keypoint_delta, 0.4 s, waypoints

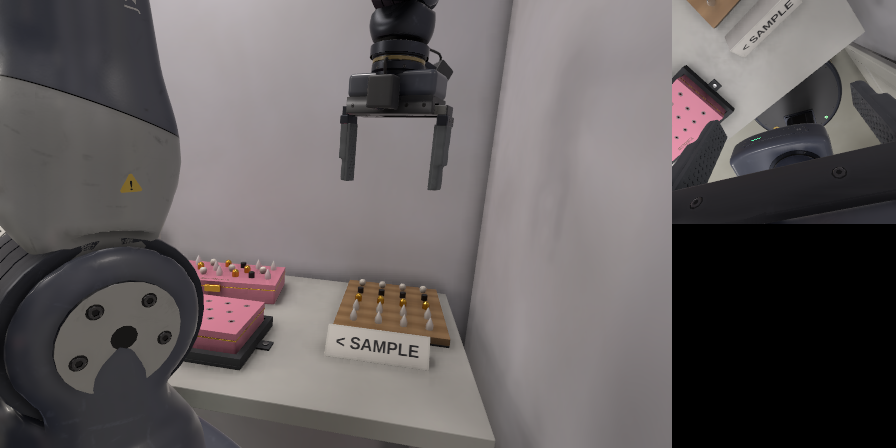R 68 27 477, 0 100 0, 84 0 -55, 110. Base. Camera 1174, 1 19 98, 100 -6 0

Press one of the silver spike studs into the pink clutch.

R499510506532499474469499525
